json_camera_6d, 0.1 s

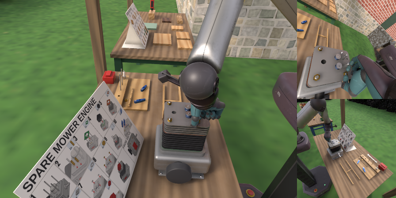R 154 73 607, -3 81 59, 61 -45 65, 5, tips 17 33 106, 18 62 108, 7 43 71, -9 40 63, -21 39 56. Base. Camera 628, 3 -81 -59
{"arm": {"position": [0.154, 0.073, 0.607], "rotation": [-0.790, -0.379, 0.481, 0.612, -0.452, 0.649], "gripper": 0.005, "thumb": [0.017, 0.033, 0.106], "index": [0.018, 0.062, 0.108], "middle": [0.007, 0.043, 0.071], "ring": [-0.009, 0.040, 0.063], "little": [-0.021, 0.039, 0.056]}, "base": [0.000, 0.000, 0.000]}

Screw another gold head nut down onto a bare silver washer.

{"arm": {"position": [0.154, 0.072, 0.608], "rotation": [-0.795, -0.377, 0.474, 0.605, -0.457, 0.651], "gripper": 0.005, "thumb": [0.017, 0.033, 0.106], "index": [0.018, 0.062, 0.108], "middle": [0.007, 0.043, 0.073], "ring": [-0.009, 0.040, 0.066], "little": [-0.021, 0.039, 0.058]}, "base": [0.000, 0.000, 0.000]}
